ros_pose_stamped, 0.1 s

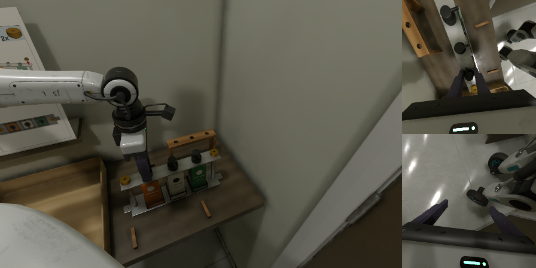R -135 -317 484, 2 35 -94, 89 42 18, 128. L 352 356 943, 1 0 -100, -70 -71 0, 30. Base. Head 32 40. Camera 142 45 1370, 65 41 -64, 53 -85 0
right_pose: {position: {x: -0.1355, y: -0.3175, z: 0.4842}, orientation: {x: -0.513, y: -0.839, z: -0.157, w: 0.086}}
right_gripper: {position: 0.1280}
left_pose: {position: {x: 0.3517, y: 0.3561, z: 0.9426}, orientation: {x: -0.925, y: 0.380, z: -0.003, w: 0.000}}
left_gripper: {position: 0.0300}
base: {forward: 0.0000, left: 0.0000, turn_left: 0.000}
head: {pan: 0.560, tilt: 0.699}

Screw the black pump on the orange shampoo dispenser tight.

right_pose: {position: {x: -0.1357, y: -0.3172, z: 0.4842}, orientation: {x: -0.513, y: -0.839, z: -0.157, w: 0.086}}
left_pose: {position: {x: 0.3517, y: 0.3561, z: 0.9426}, orientation: {x: -0.816, y: 0.579, z: -0.003, w: 0.000}}
left_gripper: {position: 0.0000}
